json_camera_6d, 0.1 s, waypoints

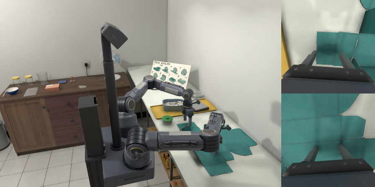R 463 350 1371, 5 90 43, 21 41 -89, 70. L 353 213 1612, 6 93 36, 21 34 -92, 79. Base. Camera 935, -4 -90 -43
{"right": {"position": [0.463, 0.350, 1.371], "rotation": [0.977, -0.132, 0.166, 0.206, 0.408, -0.889], "gripper": 0.070}, "left": {"position": [0.353, 0.213, 1.612], "rotation": [0.977, -0.133, 0.169, 0.205, 0.339, -0.918], "gripper": 0.079}, "base": [0.000, 0.000, 0.000]}

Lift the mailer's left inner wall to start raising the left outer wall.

{"right": {"position": [0.464, 0.361, 1.377], "rotation": [0.977, -0.128, 0.168, 0.206, 0.408, -0.889], "gripper": 0.070}, "left": {"position": [0.344, 0.229, 1.625], "rotation": [0.977, -0.128, 0.168, 0.203, 0.352, -0.914], "gripper": 0.094}, "base": [0.000, 0.000, 0.000]}
